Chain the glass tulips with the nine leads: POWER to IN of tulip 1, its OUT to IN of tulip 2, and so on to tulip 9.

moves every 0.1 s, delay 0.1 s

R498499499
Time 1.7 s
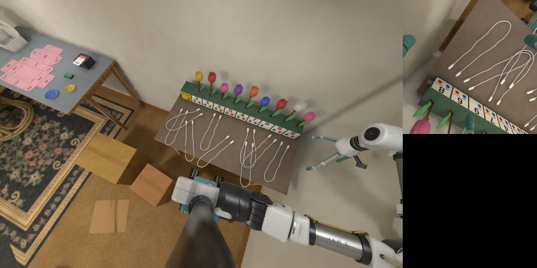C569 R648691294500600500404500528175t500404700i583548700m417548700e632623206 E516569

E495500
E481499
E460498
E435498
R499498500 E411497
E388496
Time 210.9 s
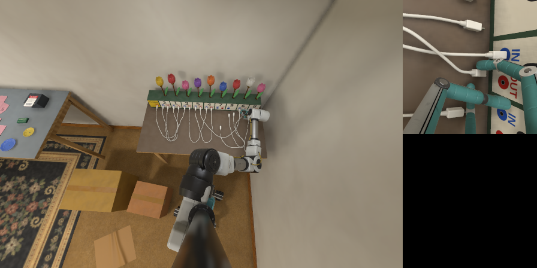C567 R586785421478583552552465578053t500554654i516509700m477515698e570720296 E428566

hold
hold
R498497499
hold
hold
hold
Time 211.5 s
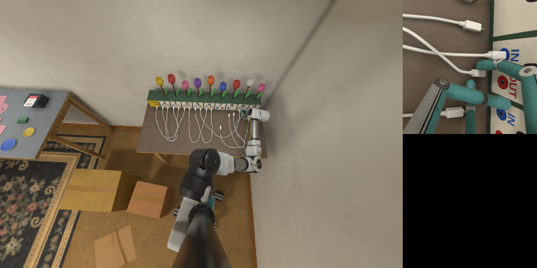C567 R586784421477583552552465578048t500554654i516509700m484511695e570720296 E428566

Ri498499500m503497502
hold
Rm503497502
Rm503498502
Rm501499502
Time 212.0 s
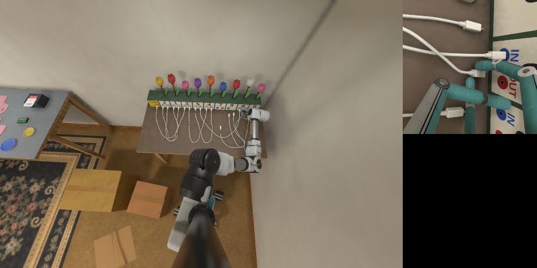C567 R586784421477583552552465578044t500554654i514508700m487508697e570720296 E428566

Rm499500502
Rm499500501
hold
hold
hold
R499498498
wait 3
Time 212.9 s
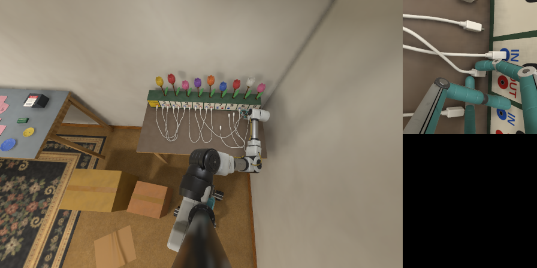C567 R586784421477583552552465578044t500554654i514508700m487508700e570720296 E428566

hold
Ri491495497m508495497
hold
Ri492495498m508495498
Ri492496498m508496498
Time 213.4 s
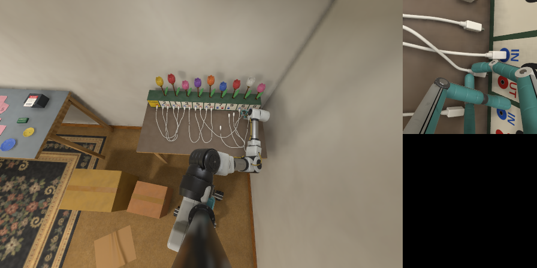C567 R586784421477583552552465578036t500554654i509505698m491505698e570720296 E428566

Ri490497497m509497498
Ri489498496m511498496
Ri488500496m512500496
Ri487501496m513501496
hold
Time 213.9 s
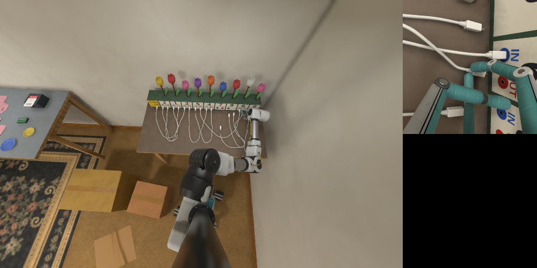C567 R586784421478583552552465578035t500554654i509503699m491503699e570720296 E428566

hold
R500496497503497494500
R501494494505493487500
R502493492507490482500
R502491492508489480500
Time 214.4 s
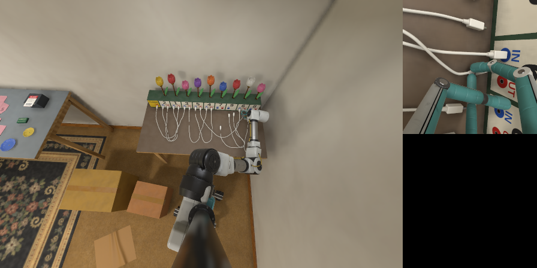C567 R587783420482583553546459579036t500554654i508503699m492508699e570721294 E428566

R502492493508489479500
R502491494508489479500
R502491495508489479500
R501491497507489480500
R501491502506491483500
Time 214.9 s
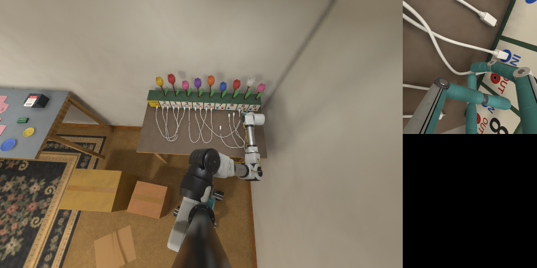C567 R589780418496579561519441579036t500554654i508503699m492508699e570722285 E428566

R501493506505493487500
R501494507
hold
hold
hold
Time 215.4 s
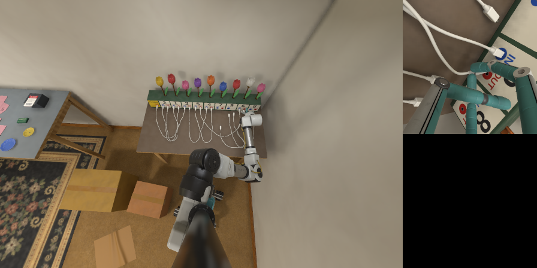C567 R591778421503576565504435576036t500554654i508503699m492508699e569722283 E428566

hold
R497499485500500499500
R495500471
R494504459
R494508457e490506465
R495517467
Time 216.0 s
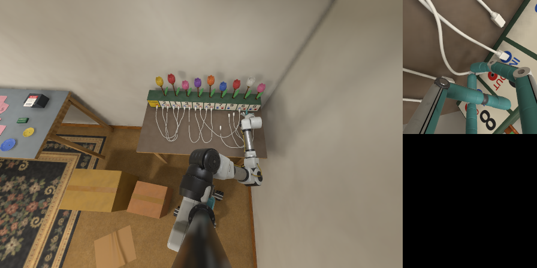C567 R590779414503576565504435576036t500554654i508503698m492508699e568722276 E428566

R496523481
R497519492
R498512497499500500500
hold
hold
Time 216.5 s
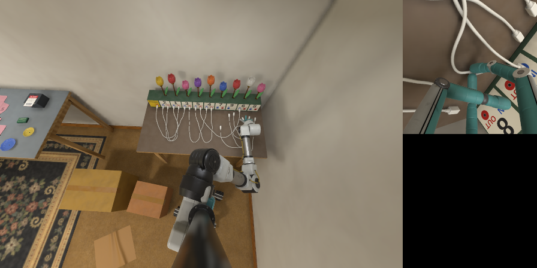C567 R589785406503576565504435576031t500554654i503503697m496507698e565725269 E428566

hold
hold
hold
hold
R499498500
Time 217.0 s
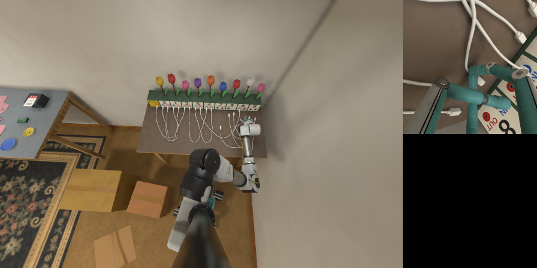C567 R589786406503577564504436577031t500554654i503502697m496508698e565725269 E428566

hold
hold
hold
Ri508504502m491500501
hold
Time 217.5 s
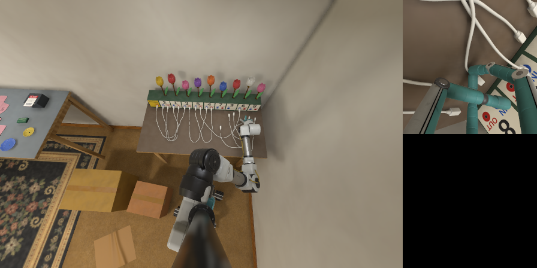C567 R589786406503577564504436577031t500554654i503502697m496508698e565725270 E428566

Ri508504502m491500501
Ri507504501m494501501
Ri505503501m496501501
hold
hold
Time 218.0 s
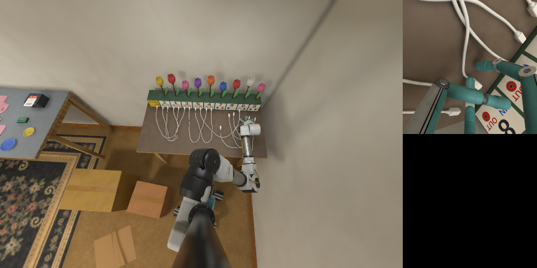C567 R589786406503577564504436577045t500554654i514508699m486508699e565725269 E428566

hold
hold
R499485500
R499471500
R499458501
R499457500
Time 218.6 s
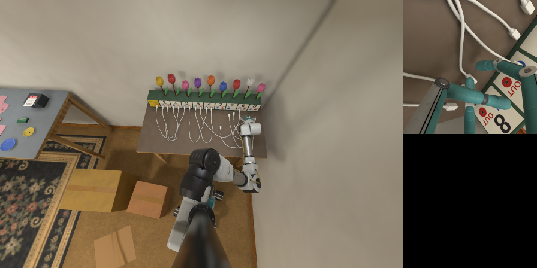C567 R589781406503577564504436577046t500554654i515509699m485509699e566724269 E428566

R499468500
R499482500
hold
hold
hold
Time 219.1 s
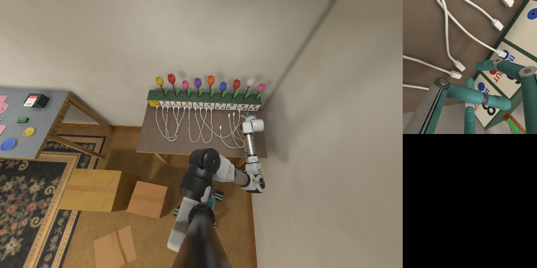C567 R589772406503577564504436577046t500554654i515509699m485509699e570720269 E428566

hold
R500498502500508500500
R501499504500515500500
R502499506500522500500
R503498507500524499500
R504498507501525499500
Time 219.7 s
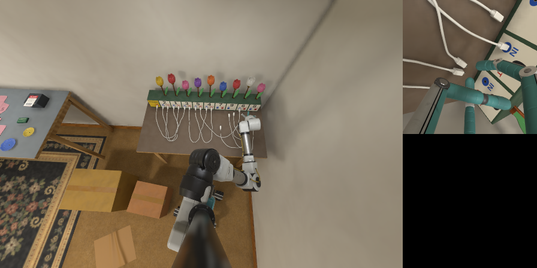C567 R590772408511577563513436576046t500554654i515509699m485509699e566724271 E428566

R504498507501524499500
R503499505501518500500
R501498503500510500500
hold
hold
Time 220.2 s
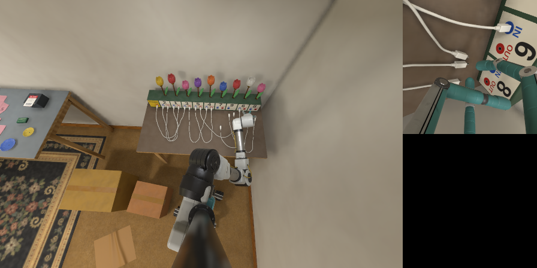C567 R594771410528577558534436568046t500554654i515509699m485509700e557733278 E428566

hold
hold
R498509499
R498519499
R498529498500500499500
R498532498
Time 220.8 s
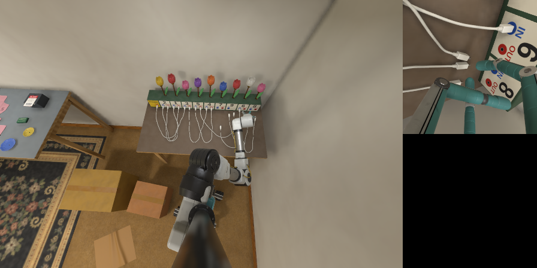C567 R593774410529577557535436569046t500554654i515509699m485509700e556734279 E428566

R498531499
R498526499
R498517499
hold
hold
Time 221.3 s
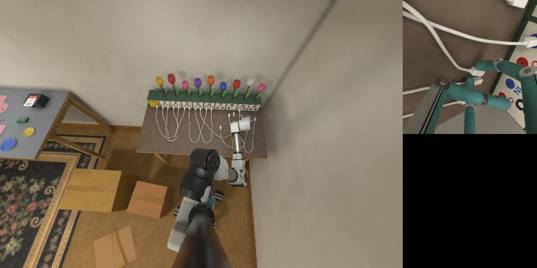C567 R593786409529577557534436569046t500554654i515509699m485509700e552737278 E428566

hold
R499499500
hold
Ri492495498m508496498
hold
Ri492496498m508496498
Ri493495498m507496499
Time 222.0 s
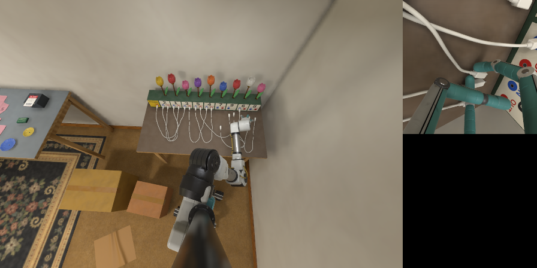C567 R593787410529576557534436568038t500554654i510506698m490506698e552737278 E428566

Ri493495498m507496499
Ri492495497m507496498
Ri491495496m510495496
Ri490496496m510496496
Ri489497496
Ri489498496m511497496
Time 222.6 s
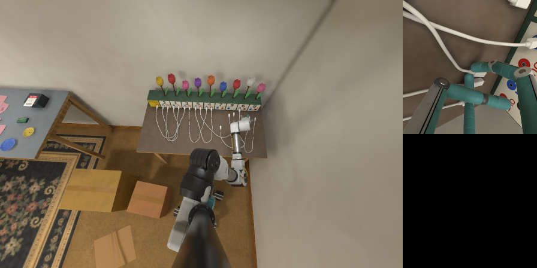C567 R593786410529576558534435568035t500554654i509503698m492503698e552737278 E428566

Ri488499496
Ri488500496
hold
hold
R500488500500497500500
R501478502500493501500
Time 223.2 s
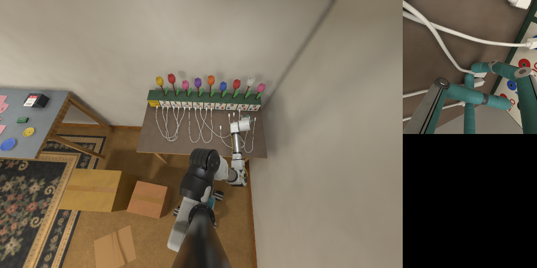C567 R593786410529576558534435568035t500554654i508504698m492504699e552737278 E428566

R501472504500489500500
R499476506500486501500
R497484507500482500500
R496491508500479500500
R497496509500477500500
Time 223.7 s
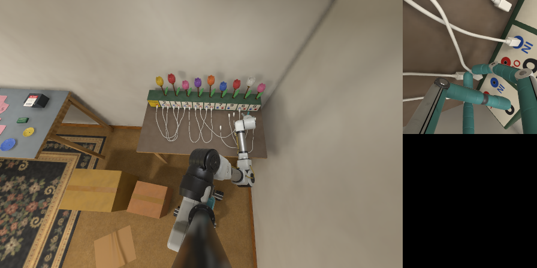C567 R593778412519577562522436573033t500554654i507506698m493501698e561730277 E428566

R498498511500478501500
R498499517500484501500
R498499522
R497499519500496500500
hold
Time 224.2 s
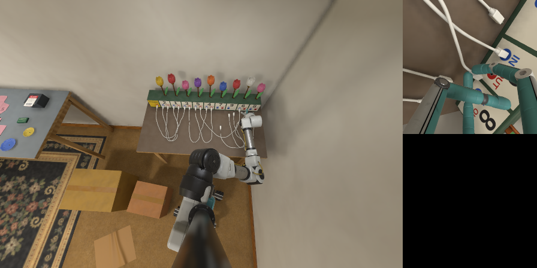C567 R591778419503577564505436577033t500554654i507506698m493501698e571720280 E428566

hold
hold
hold
hold
R500499499501495500500
R501499499502489500500
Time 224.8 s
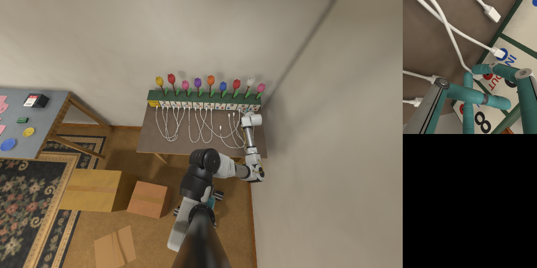C567 R591778420503577564504436577033t500554654i507506698m493501698e571720283 E428566

R503499498503485500500e509489503
R503498499503483500500e506493505
R502498499504483500500
R501498500503484500500e504495510
R501498499503488500500
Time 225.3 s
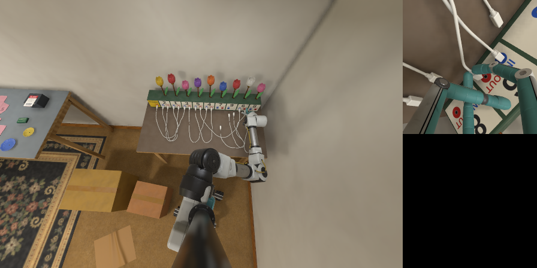C567 R591778420491575566490433574033t500554654i507506698m493501698e574716283 E428566

hold
hold
hold
hold
hold
hold
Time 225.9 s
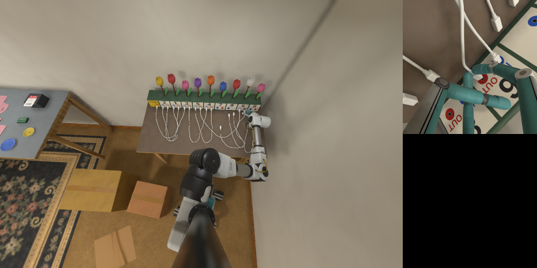C567 R591778420484573567483431571033t500554654i507506698m493501698e575715283 E428566

R498498501
R498498502i489498496m509499497
R499498504
R499498506500501499500i489499496
R498499505500506499500m509499497
R497499503500511500500
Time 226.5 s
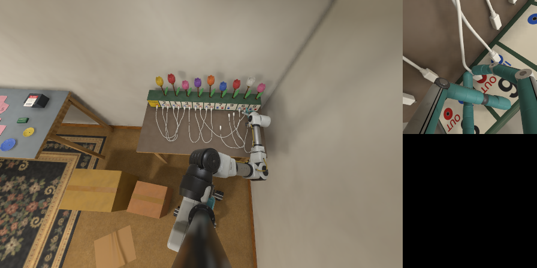C567 R591778422484573567483432571033t500554654i506507698m493500697e575715285 E428566

R496499502500515500500
R496498502500517500500
R496498502500517500500
R496498502500517499500
R497498501500513499500
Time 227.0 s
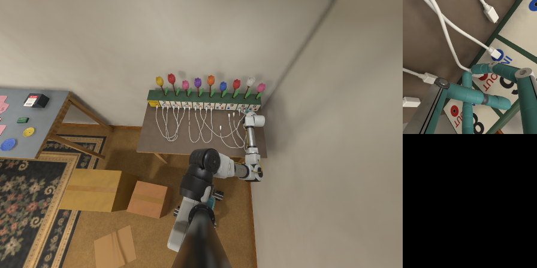C566 R591778423497573568497432573033t500554654i507505697m493499697e570721284 E428566

hold
R499499500
hold
Ri494497498
Ri493498497
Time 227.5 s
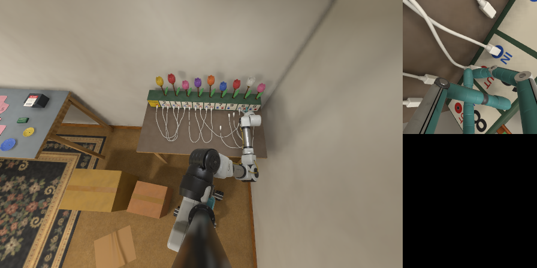C567 R591778424504573568503432573030t500554654i501508696m499498695e566726284 E428566

Ri492498497
Ri491498497
Ri491498497
Ri506495503m493506506
Ri522499505m483512505
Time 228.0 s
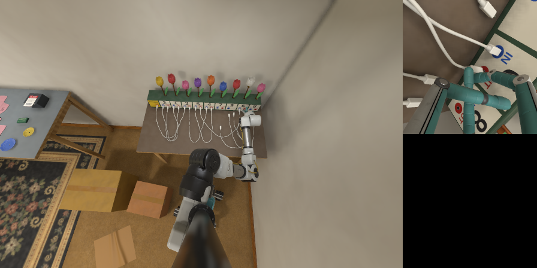C567 R591778423504573568503432573034t500554654i493510694m502497694e566726284 E428566

Rm483512505
Ri513500502m483513504
Rm480516505
Rm479517505
Rm494504501
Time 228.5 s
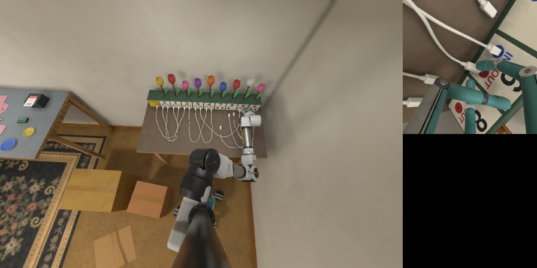C567 R591778423504573568503432573052t500554654i515509700m479514701e566726284 E428566

Rm507494499
Rm512490498
hold
Rm504497499
hold
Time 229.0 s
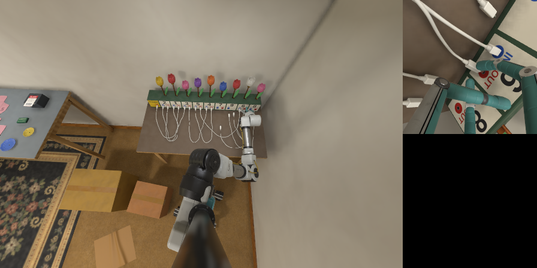C567 R591778423504573568503432573047t500554654i515509700m484510700e566726284 E428566

hold
R500493498499494500500
R501489496498489500500
R503485495497484500500
R503485495497482500500e523474508
R502485495497482500500e516481512
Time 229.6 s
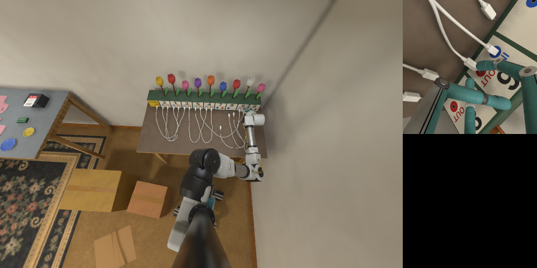C567 R591775422496575566494434575047t500554654i515509700m484509700e571721284 E428566

R501486496497483501500e508490515
R500488497498487501500e505494514
hold
hold
hold
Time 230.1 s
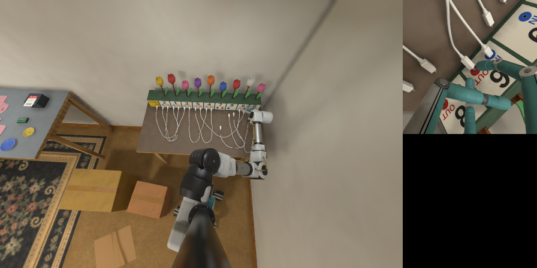C567 R591771421484577562481436574047t500554654i515509700m484509700e575716286 E428566

hold
hold
R497504498505506502500
R497510496510511504500
R496515495514516507500
R496516495515517508500
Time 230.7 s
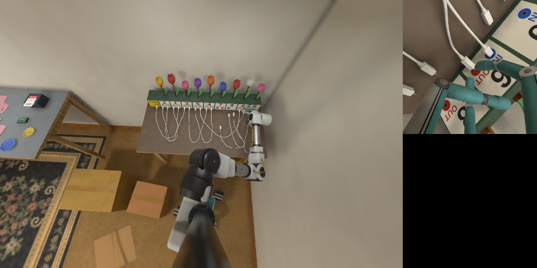C567 R591773421486572568488431571047t500554654i515509700m484509700e572719284 E428566

R495517495515518508500
R495517496515517507500
R495517498512514506500
R495517501508509504500
R495516505504505502500
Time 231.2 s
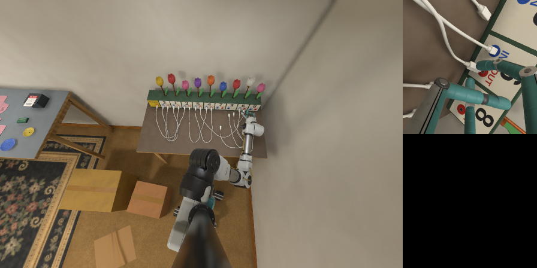C567 R591779421496557582510419557047t500554654i515509700m484509700e557733276 E428566

R495516507
R496511506501501500500
hold
hold
hold
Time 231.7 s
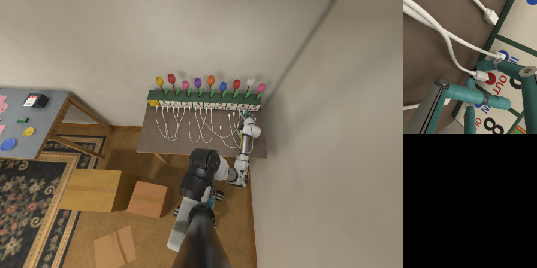C567 R590784423498555584513417555047t500554654i515509700m484509700e552736278 E428566

hold
Ri492495498m508495498
hold
Ri492495498m508495498
Ri492496498m508496498
Ri492495498m509497498
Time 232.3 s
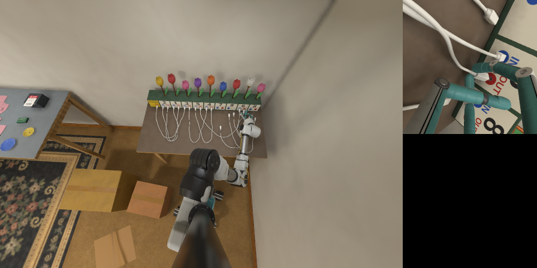C567 R590784423498555584513417555036t500554654i508505698m491504698e552736278 E428566

Ri492496497m510497497
Ri490496496m511498496
Ri489498496m512500496
Ri488500496m513501496
Ri487501496
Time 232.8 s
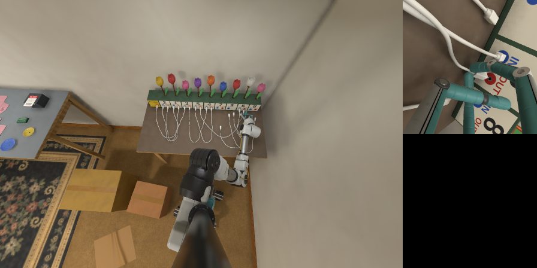C567 R590784423498555584513417555032t500554654i507502698m494502698e552736278 E428566

hold
hold
R499495500495499499500
R500492500489499498500
R500489500484498497500
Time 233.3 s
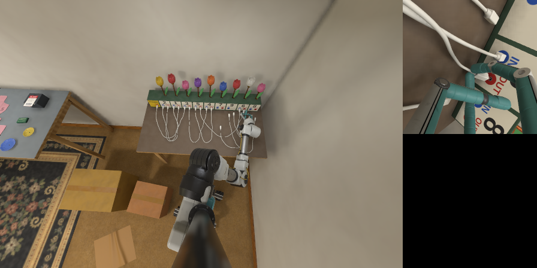C567 R590784423498556583513418555033t500554654i507504698m494503698e553736278 E428566

R500488500482498496500
R500488500482498496500
R501488500482498496500
R501488501482498496500
R501488501482498496500
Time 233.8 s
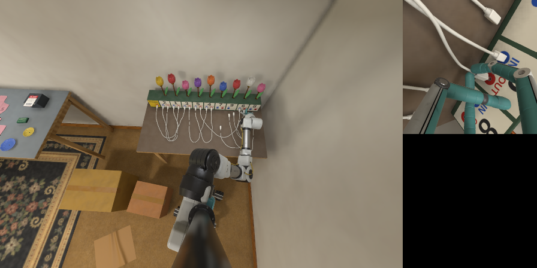C567 R590782422499573568507432573033t500554654i507504698m494503698e560731285 E428566

R500488502482498496500
R499488502483498497500
R499491501487498498500
R499494500
hold
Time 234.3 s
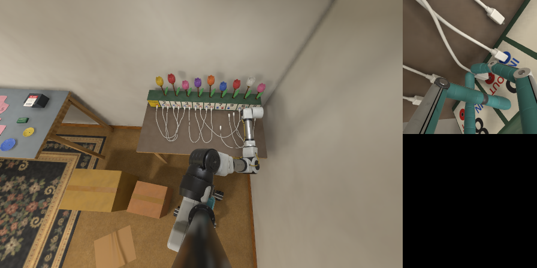C567 R591779422501586551502449586033t500554654i507504698m494503698e568722296 E428566

hold
hold
R499498500m512499496
R499497502m510498497
R500497503
R500497504m509498497
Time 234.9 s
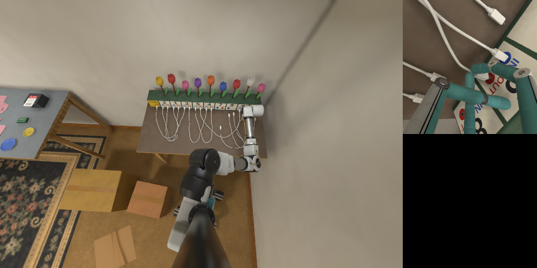C567 R591778422501588547502453588033t500554654i507504698m493503698e569721297 E428566

R499497504i490499497
R499498505i490500497m509499497
hold
hold
hold
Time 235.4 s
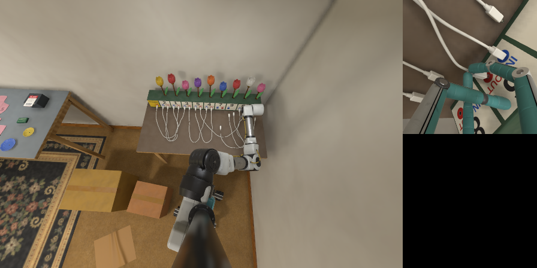C567 R591778423501589546502454589032t500554654i506501697m493501698e569721299 E428566

R498498501
hold
hold
R498499500506501499500e492509496
R498500500511501499500
R498500499515502499500
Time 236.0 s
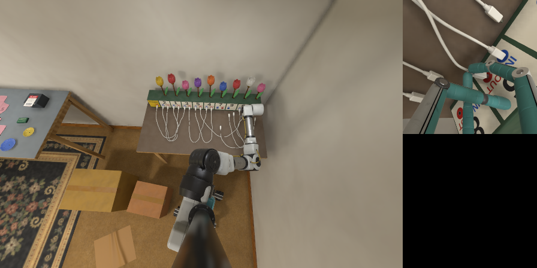C567 R591778423501588547502453588032t500554654i506500697m492500698e569721299 E428566

R497499500515501499500
R497498505512501499500
R497497512
R498496517
R498495520
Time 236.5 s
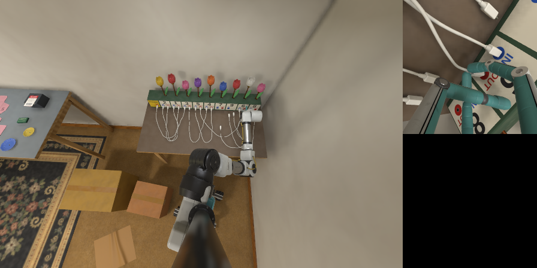C566 R591778425503579561502439579032t500554654i506498697m492498697e564727292 E428566

R498496517i491507499m509505499
R497498511i491511500m507509501
R498501498i490511500m509509500
R498504487
R498504486i489510499
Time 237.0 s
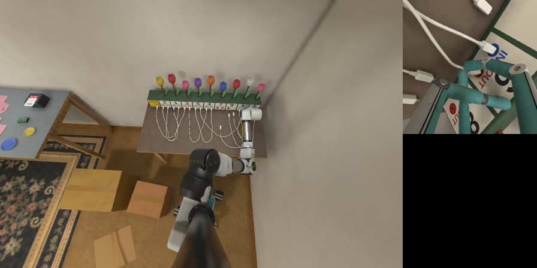C566 R591777429503579561502439579036t500554654i507493695m493492696e564727296 E428566

hold
hold
Ri489499497m509497497
Rm508496497
Ri490497497
